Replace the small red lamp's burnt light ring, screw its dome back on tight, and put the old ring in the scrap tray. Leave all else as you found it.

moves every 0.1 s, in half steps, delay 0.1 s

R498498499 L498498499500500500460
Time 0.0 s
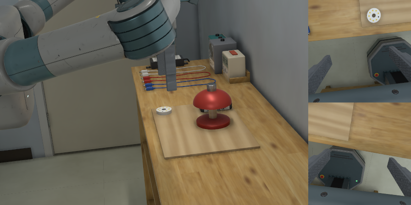C520 R500601566500600500515500401128e490546483 L472608680500600500515500401128e419553745

R498498490 L506500492500514500460
R501498479 L517502484500534500460
R505498453 L536506471500566500468
R507500430 L553510459501594498500
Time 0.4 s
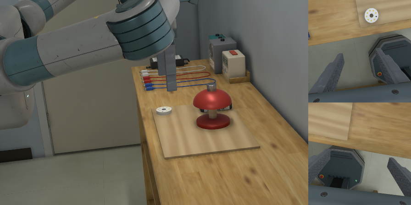C520 R500601564500600500515500401128e489547480 L475609678500600500497500400056e423554744

R509500422 L564512449501614498500e576504461
R507500435 L569514444501624498500e582506455
R503498457 L571514445500626500500e581508452
R501498480 L570514447500628500500e580514449
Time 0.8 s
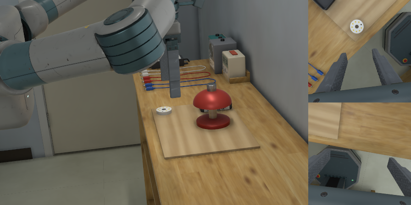C520 R502601552500600500515500401128e484549471 L487611669500600500433500425056e436555737

L570514447498628499500e576516448
L570514447499628497500e572516446
L571514445499626497500e568516446
L570516447501626498500
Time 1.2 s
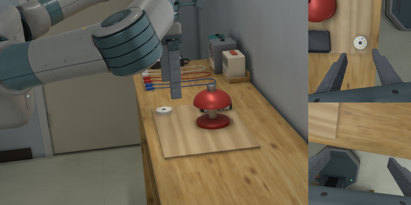C520 R502601551500600500515500401128e483549470 L499614661499600500400499492056e449557728

L571514445501628498500
L570514447499628497500
L570514447499628497500e559518437
L570514447498626499500e555514436
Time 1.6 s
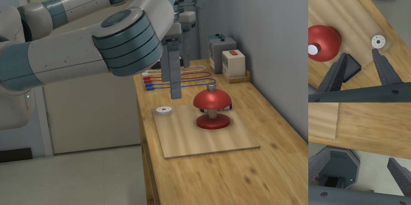C520 R502601551500600500514500401128e483549470 L512617651499600500422499563056e460561717

L570514447499626497500
L570514447499628497500
L570516447499628497500
L572514448501626498500e547514425
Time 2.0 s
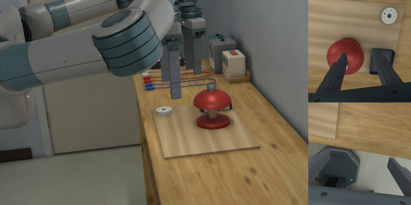C520 R502601551500600500514500401128e483549470 L525620642499600500487500599056e469563706

L563512452501610498500e540508430
L551510462501586498500
L532506475499556497500
hold
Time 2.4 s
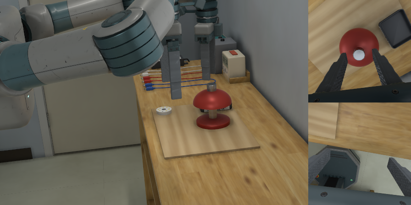C520 R502601551500600500515500401128e483549470 L535622635499600501541500591056e475564695

L504498497
hold
L497498501500500500500
L497498501
hold
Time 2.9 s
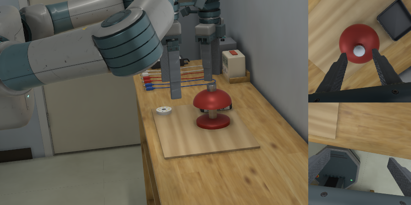C520 R502601551500600500515500401128e483549470 L535622635500600500545500589056e476564695

hold
hold
R495496502 L495496502
hold
hold
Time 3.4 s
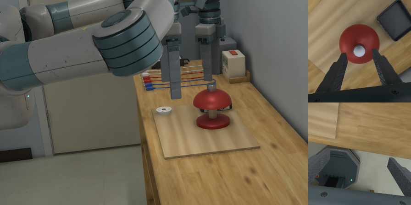C520 R502601551500600500514500401128e483549470 L535622635500600500545500589056e475564695

hold
L497500501500500500486
L496510503
L494526504498502499500
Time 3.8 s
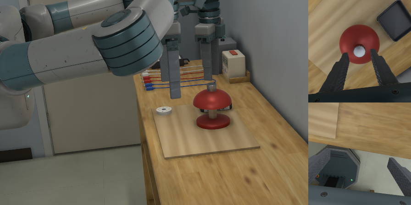C520 R502601551500600500514500401128e483549470 L535622635500600500545500589042e475565695

L494542504498506499500
L496552503498508499500
L497546501500508500500
L497534501
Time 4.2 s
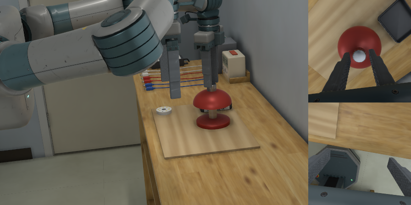C520 R502601551500600500514500401128e483549470 L534630635500600499549501587042e475570696

L497518501
hold
hold
L497498501501500498460
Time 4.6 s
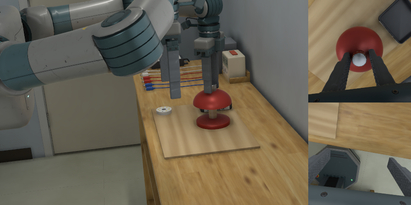C520 R502601551500600500514500401128e483549470 L534633635500600500550500587042e475571696

L497498501501500498460
L499498502500500500464
hold
hold
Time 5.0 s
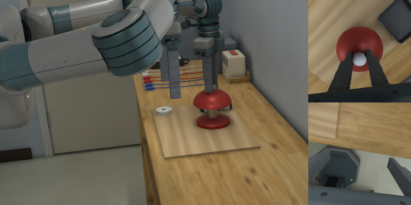C520 R502601551500600500514500401128e483549470 L534633635500600500550500587029e475571696

hold
L499506502
L499512502500498500500
L499514502500478500500
L499514502500454500500e501506498
L499514502500422500500e501504498
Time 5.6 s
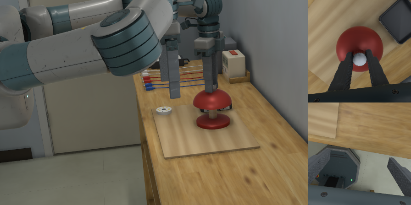C520 R501601551500600500514500401128e483549470 L534633635500600500541500591029e475571696

L498514504500400500500e500504500
L496514503500386500500e501504498
L496514503500386500500
L496514503499418502500
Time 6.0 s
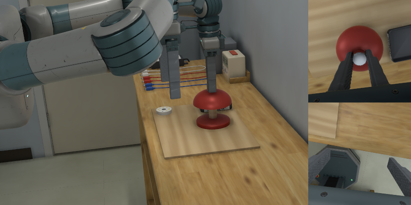C520 R502601551500600500514500401128e483549470 L535633635501600500481500598029e475570696

L496514503499456502500
hold
hold
hold
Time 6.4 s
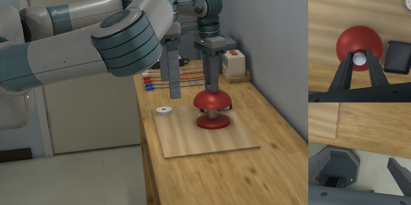C520 R502601551500600500514500401128e483549470 L535633635501600500463500593029e475570696

L496514503500466500500
L496514503500430500500
L496514503500394500500
L496514503500376500500e501504498
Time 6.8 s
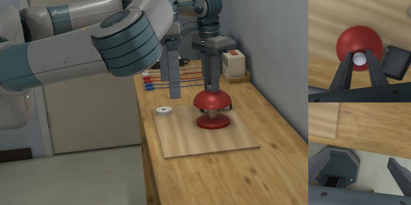C520 R502601551500600500514500401128e483549470 L535633635501600500436500577029e475571696

L496514503500364500500
L496514503500360500500
L496514503500360500500
L497514501500360500500e501510498
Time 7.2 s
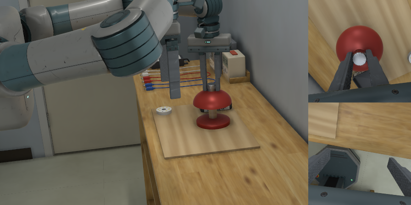C520 R502601551500600500514500401128e483549470 L534633635500600501400500507029e475570696

L497514501500360500500e501508498
L497514501500360500500e502502496
L497512501500360500500
L497512501500360500500
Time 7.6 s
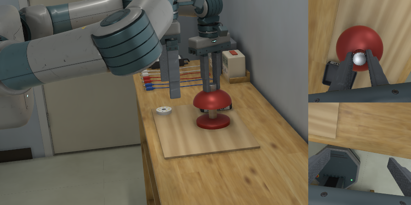C520 R501601551500600500515500401128e483549470 L534633635500600501427500431029e475569696

L496510503500360500500
L496510503500360500500e500504500
L498508504500358500500e500502500
L498506504500358500500
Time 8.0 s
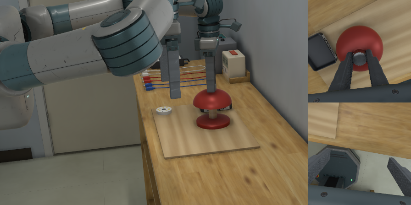C520 R502601551500600500514500401128e483549470 L534633635499600500502500400029e475569696

L498506504500358500500
L498504504500360500500e500502500
L498502504500360500500
L498502504500366500500
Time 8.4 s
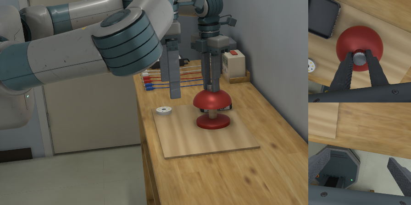C520 R502601551500600500514500401128e483549470 L534632635499600500575500434029e475569696

L498500504500394500500
L498500504500436500510
L498498504500500500500e502496496
L497496501500558500500e503498495
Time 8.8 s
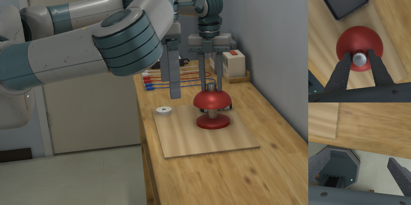C520 R502601551500600500515500401128e483549470 L535633635500600500596500473039e475569696

L496494500500604500500
L496494500500626500500
L497496501500636500500e503500495
L497496501500638500500
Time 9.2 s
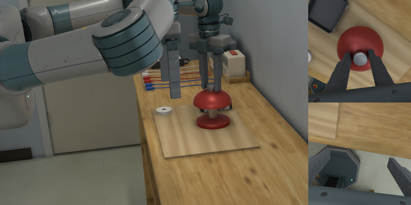C520 R502601551500600500515500401128e483549470 L534632635499600500558500419039e475569696

L498498499500640500500
L497498501500638500500
L497500501498638499500e501502498
L499498502498638499500
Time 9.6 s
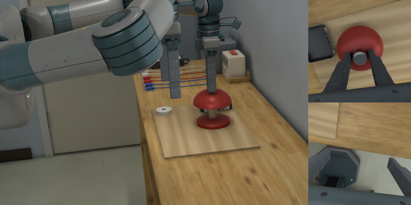C520 R502601551500600500514500401128e483549470 L534632635499600500480500402039e475569696

L497498501500640500500
L497496501501640498500
L498498499500638500500
L497498501500638500500e501502498
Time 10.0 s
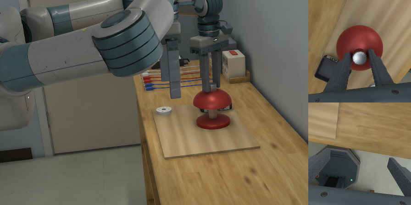C520 R502601551500600500514500401128e483549470 L534632635500600500414500449039e475570696

L499500502500638500500
L497500501500640500500
L497500501500638500500
L497498501500638500500e502502496
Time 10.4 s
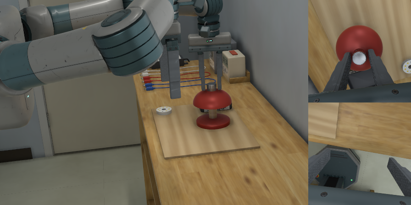C520 R502601551500600500515500401128e483549470 L534632635500600500404500528039e475570696

L499498502500638500500
L497498501498640499500
L497498501498640499500e500504500
L497498501498638499500
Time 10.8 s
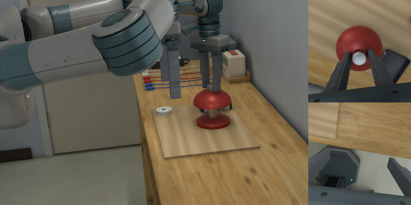C520 R502601551500600500514500401128e483549470 L534632635500600500456500590039e475571696

L500498500501632498500
L498498499501618498500
L498498499500580500500
L497498501500540500500
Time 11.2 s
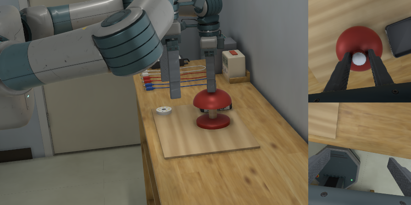C520 R502601551500600500514500401128e483549470 L534632635500600500525500597039e475571696

hold
L497498501500502500500
hold
hold
L497498501498466499461e500496500
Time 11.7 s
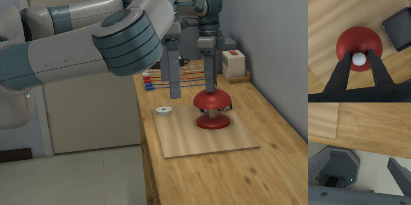C520 R502601551500600500514500401128e483549470 L534632635500600500530500595039e475571696

L497498501500432500500
L499498502500394500500
L499498502500376500500e503496495
L499498502500364500500
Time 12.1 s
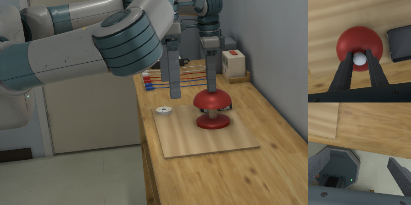C520 R502601551500600500514500401128e483549470 L534632635500600500480500598029e475571696

L498498504500362500500
L498498504500360500500
L498498504500360500500e501502498
L498498504500360500500
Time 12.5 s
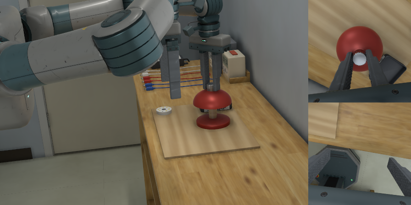C520 R502601551500600500514500401128e483549470 L534632635500600500414500551029e475570696

L498498504502362501500
L498498504502362501500e503500493
L496498503502362501500
L496498503502360501500e499494497
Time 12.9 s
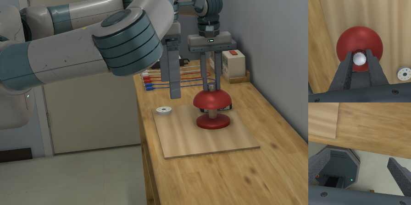C520 R502601551500600500514500401128e483549470 L535632635500600500404500471029e475570696

Re500500500 L496498503502360501500
L496498503500360500500
L496500503500362500500
L496500503500362500500
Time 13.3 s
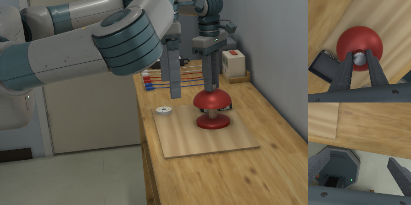C520 R502601551500600500515500401128e483549470 L535632635500600500457500410029e475569696

L496500503500362500500
L496500503499360502500e502498496
L496500503499360502500
L496500503499360502500
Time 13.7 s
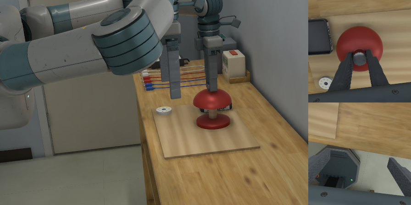C520 R502601551500600500514500401128e483549470 L535632635500600500537500407029e475568696

L496500503500362500500
L496500503500362500500
L496500503500368500500e501498498
L497500501500396500500
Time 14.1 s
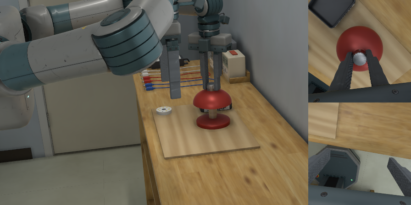C520 R502601551500600500514500401128e483549470 L535632635500600500593500464029e475569696

L497500501500438500510
L497498501500502500500
L497498501500560500500
L497496501500604500500
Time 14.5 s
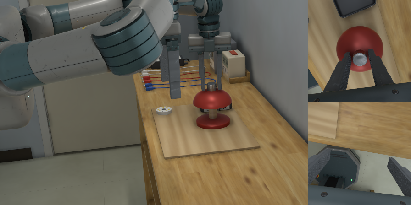C520 R502601551500600500515500401128e483549470 L534632635500600500597500477039e475568696

L497498501500626500500e503500495
L497498501500636500500
L497498501500638500500
L497498501500640500500
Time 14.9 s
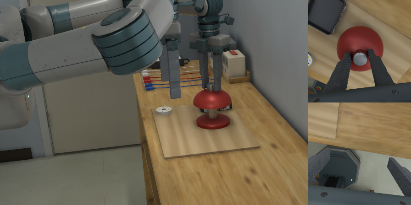C520 R502601551500600500515500401128e483549470 L534632635499600500554500416039e475569696

L497498501500638500500
L498498499500638500500e503504495
L498498499500638500500
L497498501500640500500
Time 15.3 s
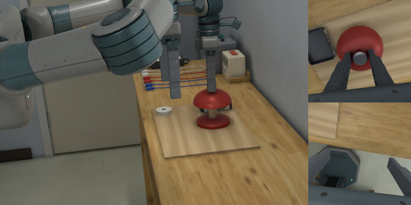C520 R502601551500600500515500401128e483549470 L534632635499600500474500403039e475569696

L497498501500640500500e502502496
L497498501500638500500
L499498502500638500500
L497498501500638500500e502504496
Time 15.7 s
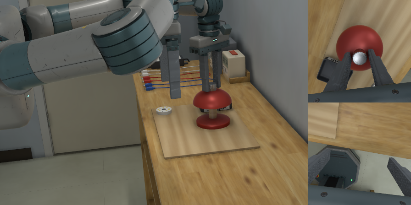C520 R502601551500600500514500401128e483549470 L534632635500600501411500453039e475570696

L497498501500640500500
L497498501498640499500
L499498502498638499500e500502500
L499498502500638500500
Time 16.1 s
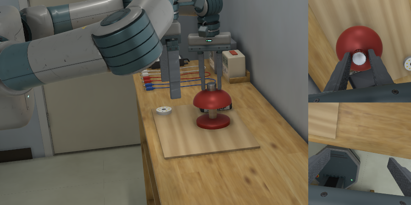C520 R502601551500600500514500401128e483549470 L534632635500600500406500534039e475570696

L497498501501638498500
L498498499500640500500
L497500501500638500500e501506498
L497498501500632500500
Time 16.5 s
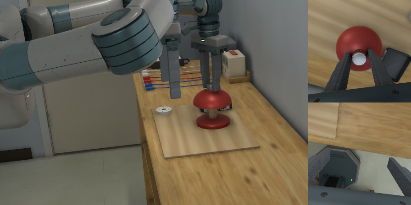C520 R502601551500600500514500401128e483549470 L534632635500600500461500592039e475571696

L497498501498618499500
L497498501498580499500
L497498501500542500500
L498498499500512500500
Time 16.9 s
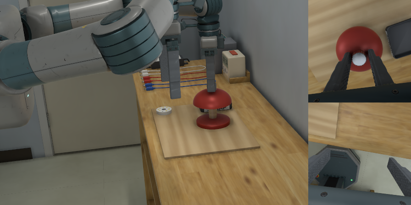C520 R502601551500600500514500401128e483548470 L534632635500600500515500599039e475571697

L498498499
hold
L497498501500494500461
L497498501500466500500e502496496
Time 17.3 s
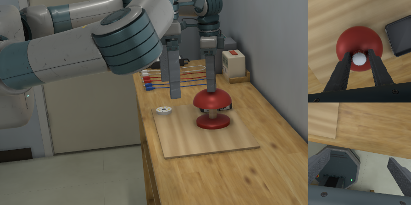C520 R502601551500600500514500401128e483548470 L534632635500600500515500599029e475571696

L497498501500432500500
L496498503500398500500
L496498503500376500500e502498496
L496498503500366500500
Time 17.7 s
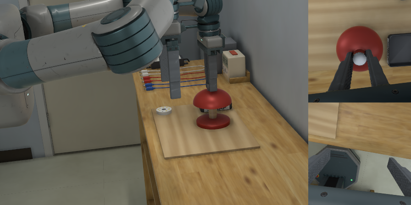C520 R502601551500600500514500401128e483548470 L534632635500600500465500594029e475571696

L496498503500362500500
L496498503500362500500
L496498503500360500500e502496496
L496498503500360500500
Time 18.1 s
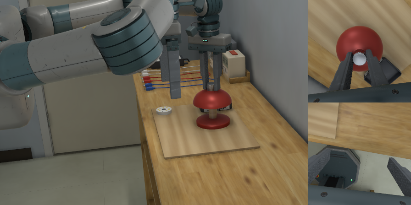C520 R502601551500600500514500401128e483549470 L534632635500600500407500538029e475570696

L496498503500360500500
L496498503500362500500
L496498503500362500500e502500496
L496498503502362501500
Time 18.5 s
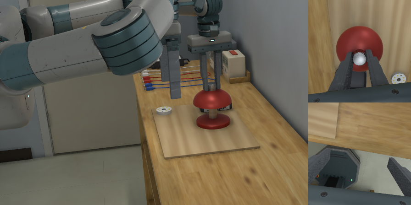C520 R502601551500600500514500401128e483549470 L535632635500600500410500457029e475570696

L496498503502362501500
L496498503502360501500e503500493
L496498503500360500500
L496498503500360500500e502496496
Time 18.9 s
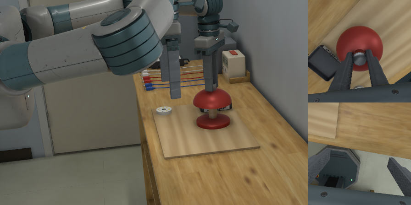C520 R502601551500600500515500401128e483549470 L535632635500600500471500404029e475569696

L496498503500362500500
L496498503500362500500
L496498503500362500500e502496496
L496498503500360500500
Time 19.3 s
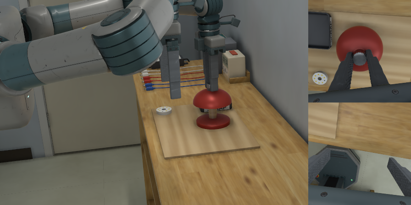C520 R502601551500600500514500401128e483549470 L535632635500600500550500414029e475569696

L496498503500360500500
L496498503500360500500
L497498501500368500500e502498496
L497498501500396500500
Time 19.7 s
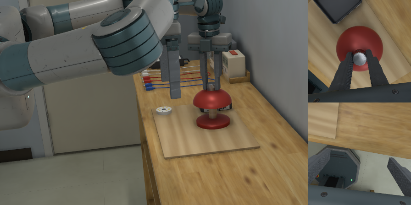C520 R502601551500600500514500401128e483549470 L534632635500600500598500478029e475569696

L497498501500438500510
L497498501500502500500
L497498501500560500500
L496498503500606500500
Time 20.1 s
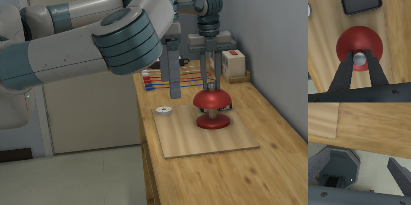C520 R502601551500600500515500401128e483549470 L534632635500600500600500492029e475568696

L496498503500628500500e502500496
L497498501500636500500
L498496499500638500500
L498498499500638500500
